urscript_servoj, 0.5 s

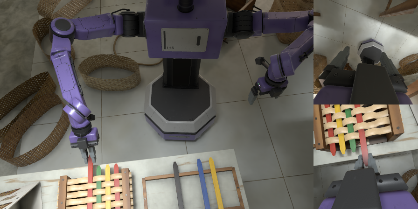R joints 131 56 44 91 -65 -56 35, 648 -346 853, 56 9 -82, 16 -99 0, 17. L joints 156 74 45 122 71 122 -161, 388 311 899, 0 0 -100, 30 -95 0, 94. Torso joints 549. Base. Camera 938 -30 1835, -47 -7 -88, -6 100 -5
servoj([2.2935, 0.9837, 0.7745, 1.5889, -1.1287, -0.9738, 0.6043]) # right
rq_move(209) # right
servoj([2.7178, 1.2883, 0.7889, 2.1379, 1.2472, 2.1245, -2.8101]) # left
rq_move(0) # left
set_torso([0.549])
set_base([0.000, 0.000, 0.0000])

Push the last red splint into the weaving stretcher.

servoj([2.1645, 0.8452, 0.8468, 1.3733, -1.0393, -0.9504, 0.5120]) # right
rq_move(255) # right
servoj([2.7196, 1.2872, 0.7898, 2.1360, 1.2487, 2.1273, -2.8124]) # left
set_torso([0.548])
set_base([0.000, 0.000, -0.0001])
